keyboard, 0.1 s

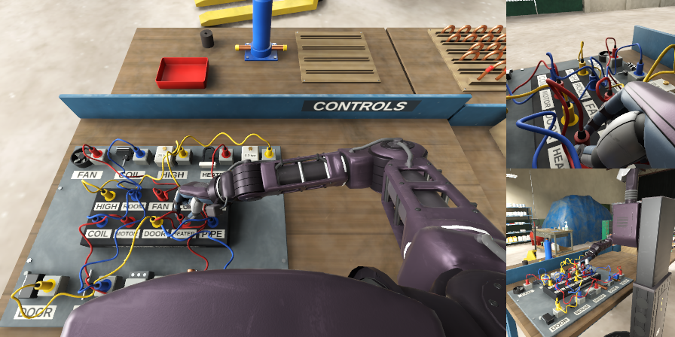R -164 523 152, -45 74 -50, -76 -3 65, 5, tips 14 27 104, 14 50 105, 6 38 52, -8 36 47, -18 35 43. Base. Head 0 62. Camera 613, 0 88 47, 100 0 0

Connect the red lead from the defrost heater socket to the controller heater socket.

> f1 x5
